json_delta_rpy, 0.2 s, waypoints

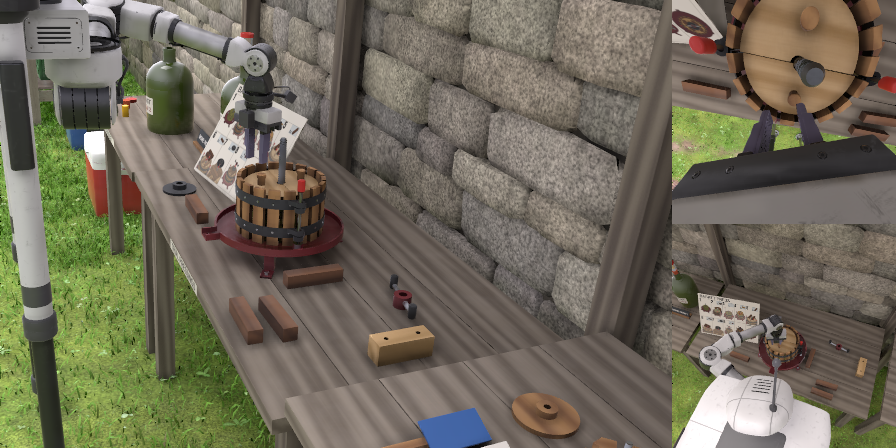R 634 155 242, 1 3 -100, 39 -92 -3, 35. Base. Camera 61 -1405 794, 42 82 -40, 90 -42 7

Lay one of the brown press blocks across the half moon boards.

{"arm": {"position": {"x": -17.9, "y": 38.5, "z": 8.9}, "rotation": {"roll": 5.0, "pitch": -1.5, "yaw": -15.6}}, "base": {"forward": -0.2, "left": -0.2, "turn_left": 0.0}}
